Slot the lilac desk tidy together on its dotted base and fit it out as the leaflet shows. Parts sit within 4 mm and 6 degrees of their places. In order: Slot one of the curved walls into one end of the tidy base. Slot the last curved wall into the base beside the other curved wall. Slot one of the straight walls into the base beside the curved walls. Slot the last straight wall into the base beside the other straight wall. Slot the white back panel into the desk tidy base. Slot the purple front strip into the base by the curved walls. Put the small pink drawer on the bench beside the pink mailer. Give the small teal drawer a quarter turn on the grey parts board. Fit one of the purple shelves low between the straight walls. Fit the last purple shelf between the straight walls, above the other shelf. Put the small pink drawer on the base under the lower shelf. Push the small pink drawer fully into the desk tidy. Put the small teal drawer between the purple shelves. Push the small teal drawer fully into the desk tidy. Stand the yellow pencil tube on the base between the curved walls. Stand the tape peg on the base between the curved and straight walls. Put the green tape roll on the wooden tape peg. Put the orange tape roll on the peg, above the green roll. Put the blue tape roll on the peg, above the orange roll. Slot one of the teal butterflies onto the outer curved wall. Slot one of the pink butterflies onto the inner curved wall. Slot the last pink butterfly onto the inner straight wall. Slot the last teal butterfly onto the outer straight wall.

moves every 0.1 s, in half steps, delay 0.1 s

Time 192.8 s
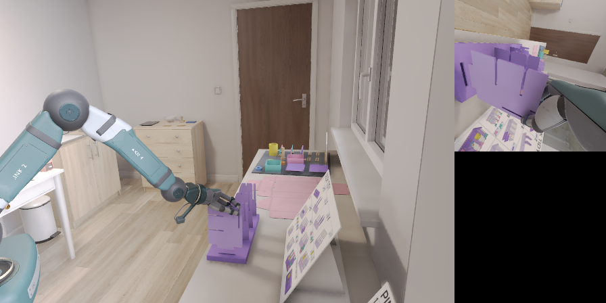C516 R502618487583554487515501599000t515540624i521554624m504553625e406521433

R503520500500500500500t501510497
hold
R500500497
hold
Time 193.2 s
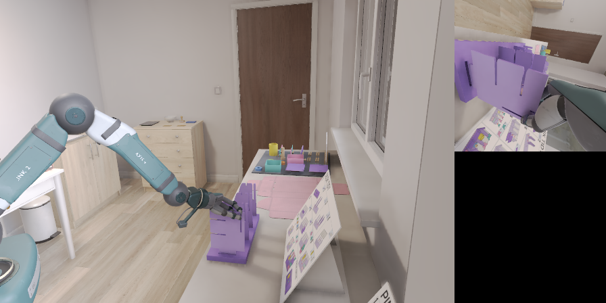C516 R502622487583554486515502599000t515539624i521554624m504553625e408523434

R500500500
hold
hold
R498500499
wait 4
R498500499
hold
hold
hold
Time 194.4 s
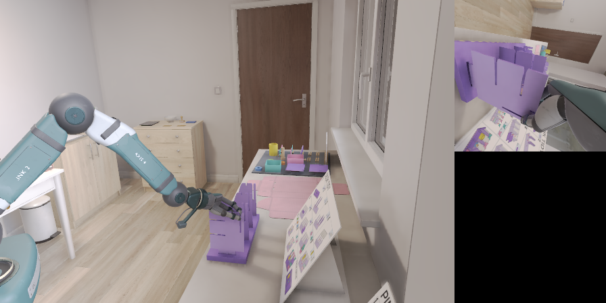C516 R502622487583554486515502599000t515540624i521554624m504553625e408523434

R501502498
R501506498
R501508498
R500508500
R500508500498500499500
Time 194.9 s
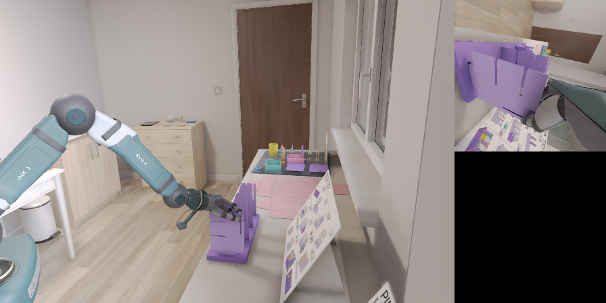C516 R502623486583554486515502599000t515540624i521554624m504553625e408523434

R499510502498498499500
R498510503498498499500
R497508505498496496500
R495508504498496496500
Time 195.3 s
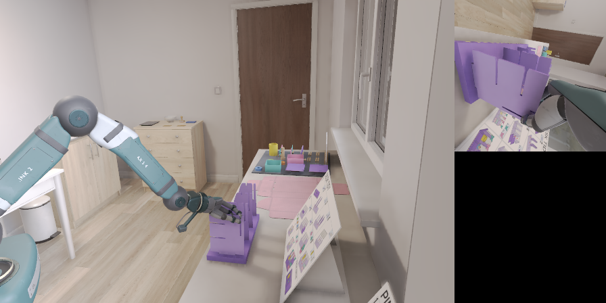C516 R502625487584552487514503599000t515540624i521554624m504553625e409525435

R495508504497496498500
R495508504497498498500
Rt501512496i500493498m500495497
Rt501513495i500492497m500494497
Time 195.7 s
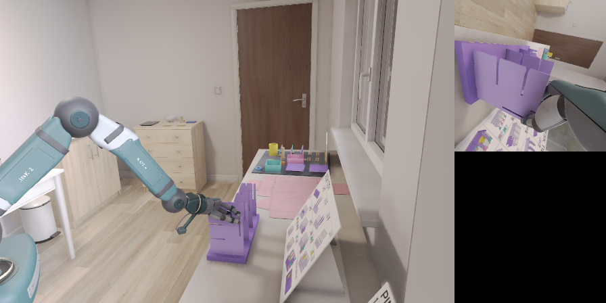C516 R501626488586550488512504599000t515540624i521554624m504553625e409525436

Rt502515495i499491497
hold
R500500500500500500500
Rt502515494i500491496
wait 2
Rt501509497i499494498m500496498
Rt500502500i499499500m500499500
Rt500498500i500502500m500502500
Rt500497500i500504500m500504500
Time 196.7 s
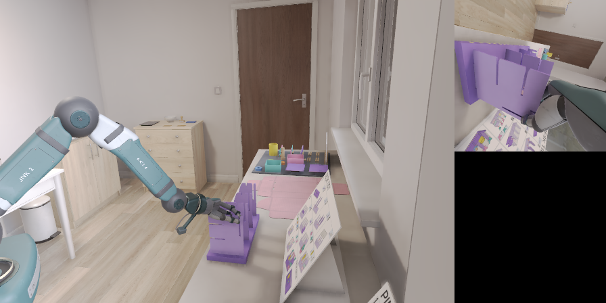C516 R501626488586550488512504599000t515539624i521555625m503553625e409525436

Rt500492500i500508500m500509500
Rt500492500i500508500m500508500
Rt500495500i500504500
Ri500501501
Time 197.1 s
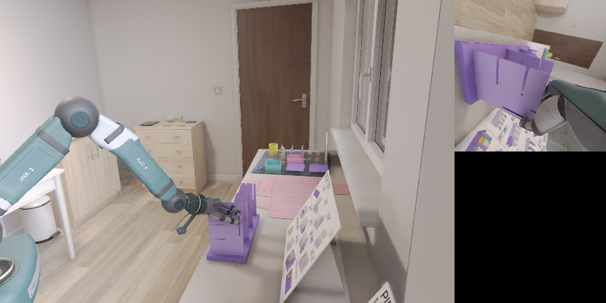C516 R501626488586550488512504599014t515532624i521562625m504561625e409525436

hold
hold
R500494500
R500478500
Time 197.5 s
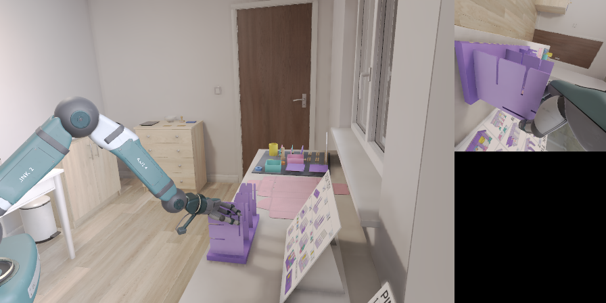C516 R501626488586550488512504599018t515530624i521563626m504563625e409525436

R500462500
R500456500
R500464500
R500482500
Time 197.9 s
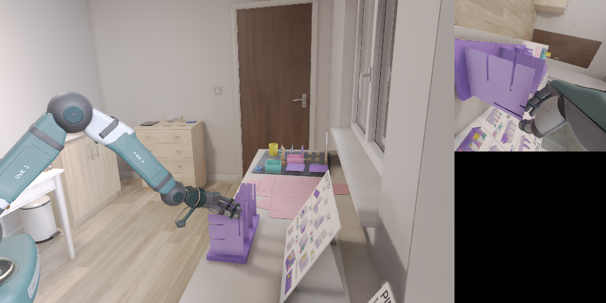C516 R501619488586550488512504599018t515530624i521563626m504563625e406522434

hold
hold
R506476492500504503500t500499500i500501500m501501501
R512454479504508505500
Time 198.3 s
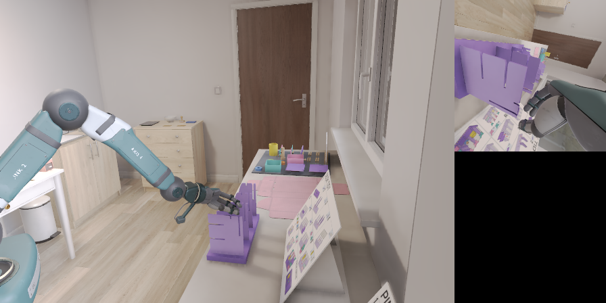C516 R501617488586550488512504599018t515530624i521563626m504563625e405520433

R523456457510516510500
R534470438514522515500
R540478430516526516500
R542480427516526516500
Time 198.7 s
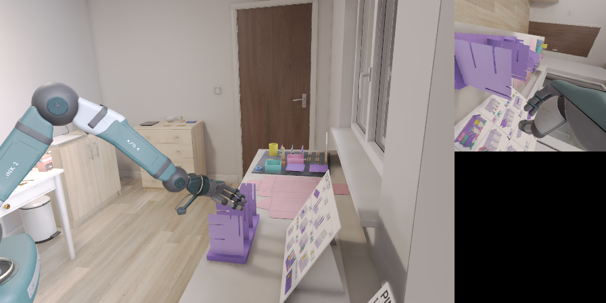C516 R505609479580557482522499597019t515530624i521564626m504564626e403516428

R540480426516528516500
R540482426518528516500
R542482424517528514500
R540482426517528514500
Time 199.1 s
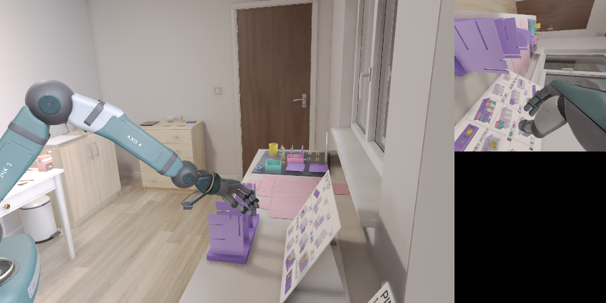C516 R514605464568569475543490590019t515530624i521564626m505564626e404515422

R540482426518528513500
R542482424518528513500
R540484426518528513500
R539484425517528510500
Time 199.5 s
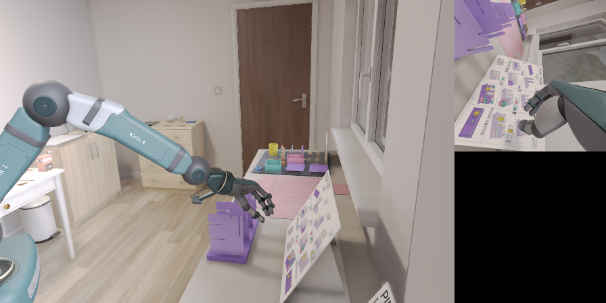C516 R522601448555579472562484577019t515530624i521564626m505564626e406515416

R537484423517528510500
R534482424517528510500
R531482422519528508500
R528482419519528508500
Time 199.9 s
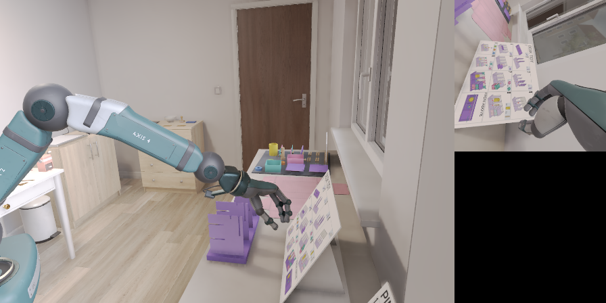C516 R529598431542587474578480559019t515530624i521564626m505564626e409516411

R523482419519530508500
R520484416519530508500
R516484416517528507500
R511484415518528506500
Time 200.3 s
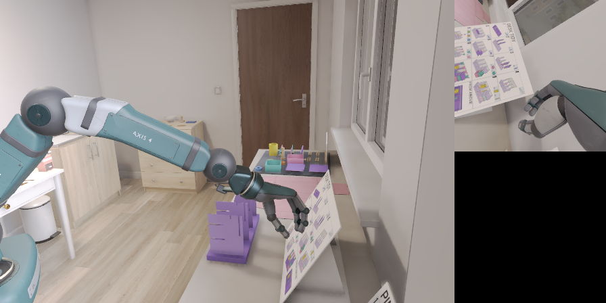C516 R534595417532592478589479540019t515530624i521564626m505564626e412518405

R507484414518530506500
R505484413518530506500
R505484413518530506500
R504484412518530506500
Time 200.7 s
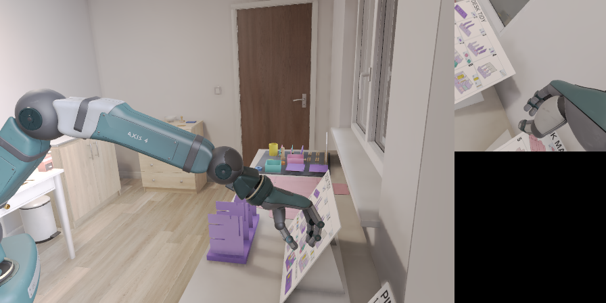C516 R535591396522597487597480513019t515530624i521564626m505564626e412518399

R504486412517530504500
R504484412518530503500
R504484412518530503500
R504484412518530503500
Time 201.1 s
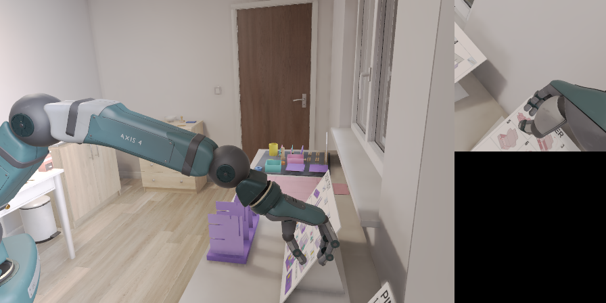C516 R536588378517598496598483488019t515530624i521564626m505564626e414520393

R504486412518530503500
R502486414516530502500
R502486414516530502500
R503484416516528502500
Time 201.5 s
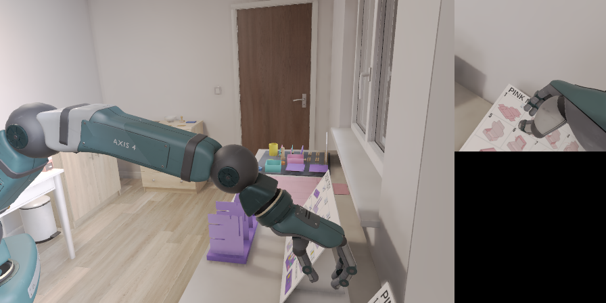C516 R537585360515599506592488463019t515530624i521564626m505564626e416524386

R503488431513524499500
R500492448510518500500
R499494470504510501500
hold
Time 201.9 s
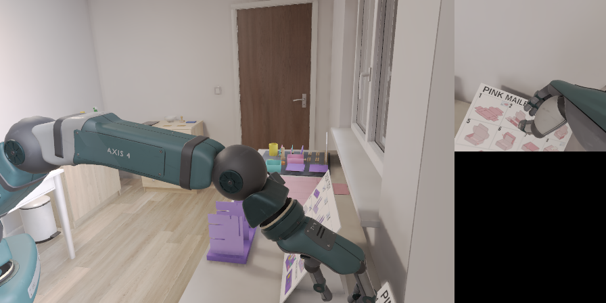C516 R537582346516598513584493446019t515530624i521564626m505564626e419529380

hold
hold
hold
B500500504
B500500511
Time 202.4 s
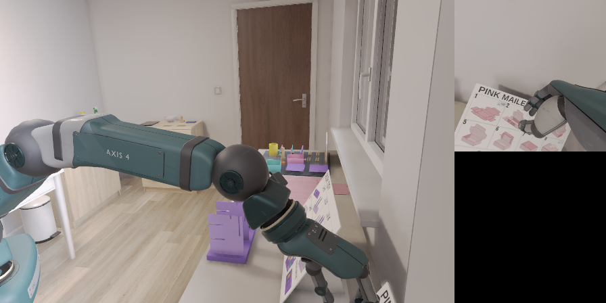C516 R537582344516598514583494445019t515530624i521564626m505564626e419529379

B500500519
B500500526
R500500503 B500500534
B500500541
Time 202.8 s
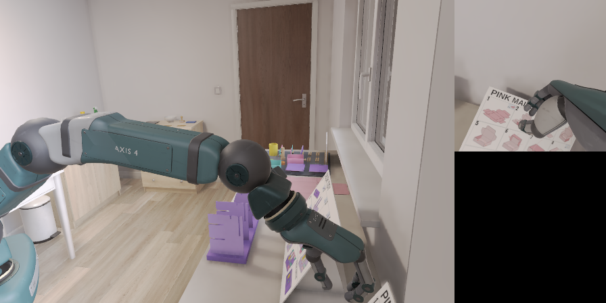C516 R540582354515598514586494450019t515530624i521564626m505564626e420529383

R499500502500500500500 B500500547
B500500553
B500500558
R500500503 B500500564
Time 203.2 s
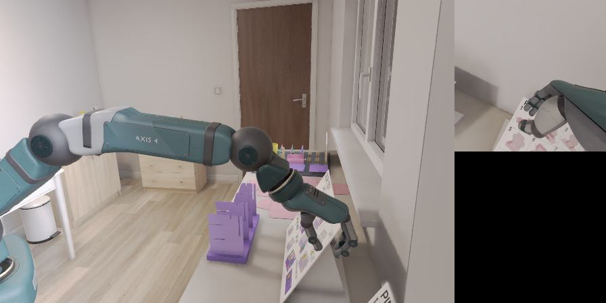C516 R543582383513598517592494462019t515530624i521564626m505564626e421529394

B500500569
B500500572
B500500575
B500500579
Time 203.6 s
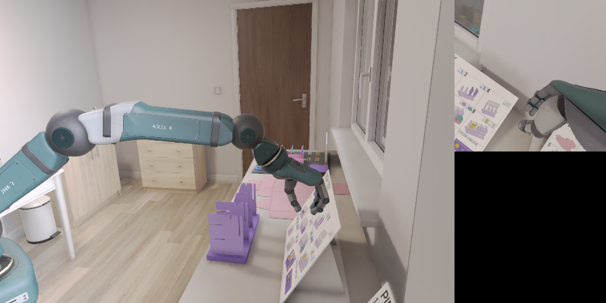C516 R541582425509598519598494482019t515530624i521564626m505564626e419529410

B500500582
B500500582
B500500582
B500500582
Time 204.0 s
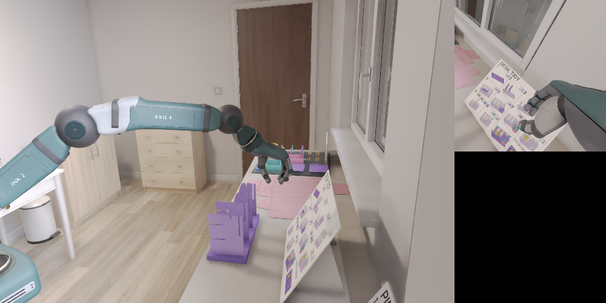C516 R530582466505598521600494504019t515530624i521564626m505564626e413529428

R499500502 B500500582
B500500580
B500500578
B500500575
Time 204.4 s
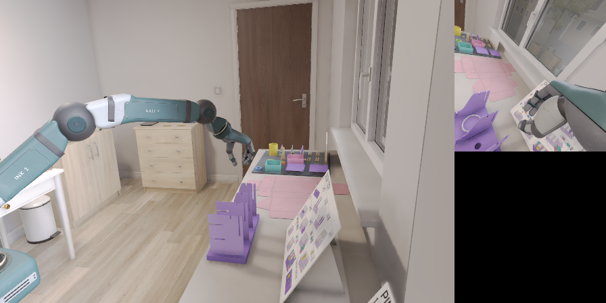C516 R503582516499598521595494531019t515530624i521564626m505564626e402529445

B500500571
B500500567
R500498500 B500500562
B500500557
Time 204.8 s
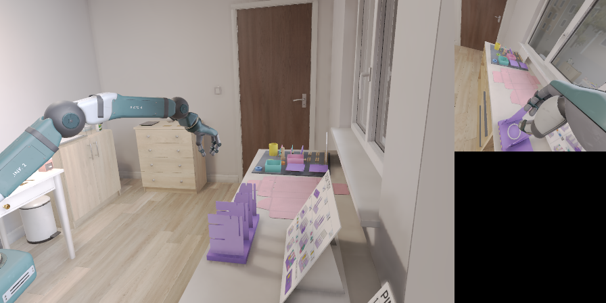C516 R472582548495598521586494551019t515530624i521564626m505564626e390529457

R501500498 B500500551
B500500545
B500500538
B500500531
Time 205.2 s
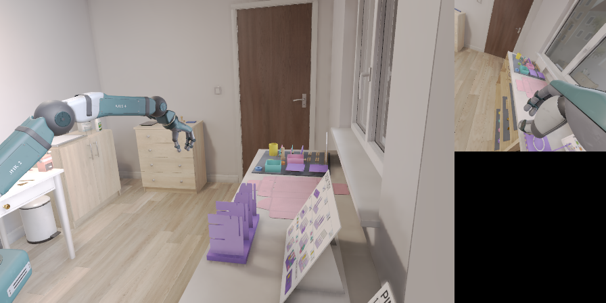C516 R446582566492598519576494564019t515530624i521564626m505564626e379529463

R500500500 B500500524
R501500498 B500500516
R503500500 B500500508
B501500502
